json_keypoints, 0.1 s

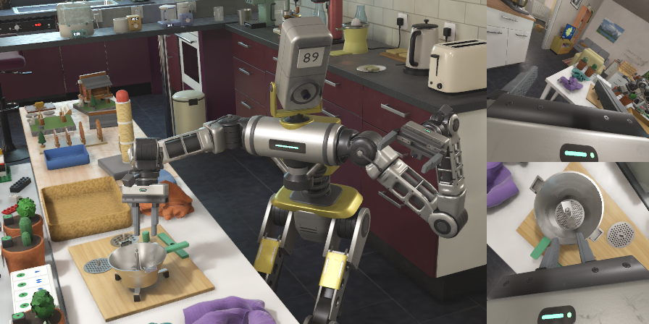R 574 -188 136, 33 12 -94, 36 -93 0, 33. L 310 396 326, 96 -24 -12, -20 -94 27, 110. Base. Camera 1752 764 878, -82 -46 -36, -47 88 -5
{"right": {"points": [535.2, -202.7, 248.3, 564.6, -163.3, 135.7, 583.8, -212.7, 135.9]}, "left": {"points": [194.6, 424.7, 340.5, 297.2, 334.8, 343.5, 323.1, 457.2, 308.3]}, "base": [0.0, 0.0, 0.000]}

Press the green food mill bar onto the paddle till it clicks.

{"right": {"points": [495.0, -218.9, 248.8, 516.1, -175.2, 135.8, 543.4, -220.6, 135.8]}, "left": {"points": [194.5, 424.5, 340.6, 297.2, 334.7, 343.6, 323.0, 457.1, 308.4]}, "base": [-0.3, 0.0, 0.000]}
